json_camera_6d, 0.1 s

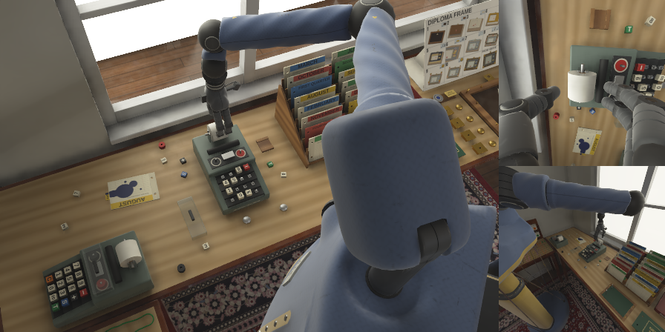R -112 -157 1497, -3 54 84, 41 78 -48, 76, tips 0 -50 177, 15 49 178, -15 49 178. Base. Camera 1357, 3 -54 -84
{"arm": {"position": [-0.112, -0.157, 1.497], "rotation": [0.912, -0.330, 0.244, 0.409, 0.775, -0.481], "gripper": 0.076, "thumb": [0.000, -0.050, 0.177], "index": [0.015, 0.049, 0.178], "middle": [-0.015, 0.049, 0.178]}, "base": [0.000, 0.000, 0.000]}

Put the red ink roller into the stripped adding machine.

{"arm": {"position": [-0.113, -0.159, 1.494], "rotation": [0.912, -0.330, 0.244, 0.409, 0.775, -0.481], "gripper": 0.071, "thumb": [0.000, -0.046, 0.177], "index": [0.015, 0.045, 0.178], "middle": [-0.015, 0.045, 0.178]}, "base": [0.000, 0.000, 0.000]}
